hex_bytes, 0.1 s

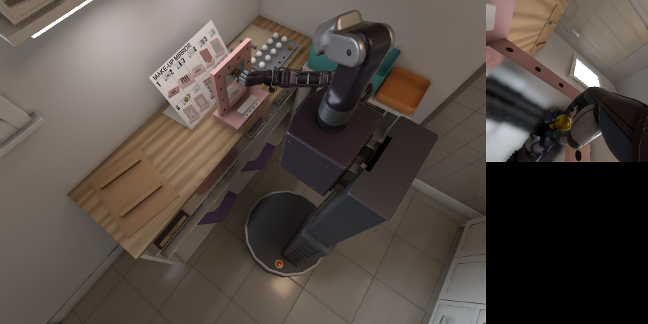R -50 788 790, -80 0 60, -59 -22 -78, 17, tips 13 18 104, 13 60 105, 6 37 61, -8 34 54, -18 34 48. Base. Camera 1817, -3 90 43, 100 4 0

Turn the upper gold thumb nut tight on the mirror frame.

7F98048007FC809579C8D800800800800800800800800800800800800800800800800800800
